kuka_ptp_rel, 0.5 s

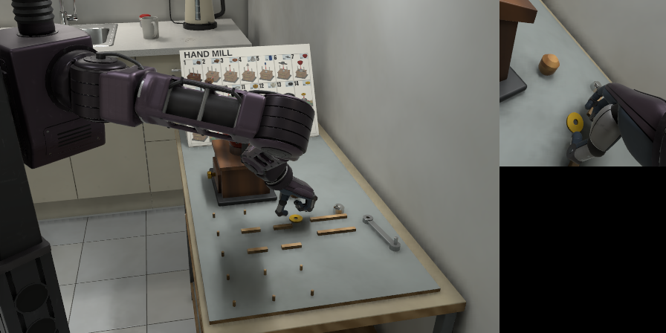R joints 82 63 -123 114 24 -60 108, 450 -291 24, 0 0 -100, 91 -42 0, 26, tips 13 13 90, 13 66 91, 5 36 62, -8 34 56, -18 33 50. Torso joints 685. Base. Camera -318 -889 656, 63 62 -46, 70 -72 0

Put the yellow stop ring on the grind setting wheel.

PTP_REL {A1 -1.86, A2 -0.88, A3 0.13, A4 -1.90, A5 -1.35, A6 1.15, A7 1.07}
GRIP(25.9)
